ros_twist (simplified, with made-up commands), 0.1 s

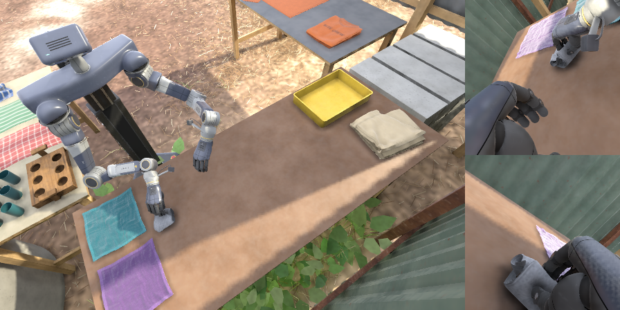R 566 -143 846, 38 -24 -89, 76 -47 45, 7, tips 16 41 122, 17 64 126, 4 62 125, -12 57 121, -28 58 109. L 569 138 954, 3 -9 -100, -35 93 -9, 49, tips 15 -15 124, 21 -79 125, 4 -79 126, -13 -79 122, -28 -81 109. Base. Camera 1164 -117 1959, -43 32 -84, 70 70 -9

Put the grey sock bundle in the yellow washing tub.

right_twist: {linear: {x: 0.004, y: -0.001, z: 0.066}, angular: {x: -0.03, y: 0.02, z: 0.07}}
right_gripper: {position: 0.000}
right_thumb: {thumb_x: 0.000, thumb_y: 0.000, thumb_z: 0.000}
right_index: {index_x: 0.000, index_y: 0.000, index_z: 0.000}
right_middle: {middle_x: 0.000, middle_y: 0.000, middle_z: 0.000}
right_ring: {ring_x: 0.000, ring_y: 0.000, ring_z: 0.000}
right_little: {little_x: 0.000, little_y: 0.000, little_z: 0.000}
left_twist: {linear: {x: 0.000, y: 0.000, z: 0.000}, angular: {x: 0.00, y: 0.00, z: 0.00}}
left_gripper: {position: 0.049}
left_thumb: {thumb_x: 0.000, thumb_y: 0.000, thumb_z: 0.000}
left_index: {index_x: 0.000, index_y: 0.000, index_z: 0.000}
left_middle: {middle_x: 0.000, middle_y: 0.000, middle_z: 0.000}
left_ring: {ring_x: 0.000, ring_y: 0.000, ring_z: 0.000}
left_little: {little_x: 0.000, little_y: 0.000, little_z: 0.000}
cmd_vel: {linear: {x: 0.000, y: 0.000}, angular: {z: 0.00}}
